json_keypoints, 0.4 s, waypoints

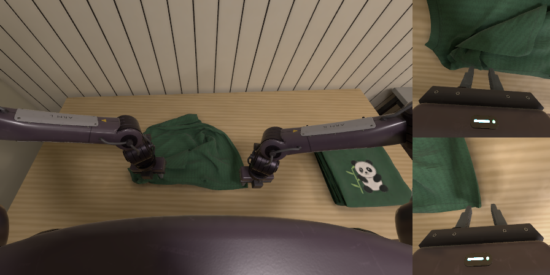R 338 -177 46, 1 0 -100, 0 -100 0, 44. L 362 200 71, 0 0 -100, -1 -100 0, 33. Base. Head 0 58. Camera 125 0 736, 53 0 -85, 0 -100 0
{"right": {"points": [337.5, -176.7, 166.1, 338.1, -144.7, 46.1, 338.3, -209.1, 46.2]}, "left": {"points": [362.3, 200.4, 191.2, 362.1, 173.3, 71.3, 362.6, 226.6, 71.1]}, "base": [0.0, 0.0, 0.000], "head": [-0.003, 1.012]}

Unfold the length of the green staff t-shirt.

{"right": {"points": [337.0, -175.6, 141.8, 337.6, -143.8, 21.7, 337.8, -208.2, 21.9]}, "left": {"points": [361.8, 200.7, 152.9, 361.5, 173.7, 33.0, 362.0, 227.0, 32.8]}, "base": [0.0, 0.1, 0.000], "head": [-0.005, 1.011]}
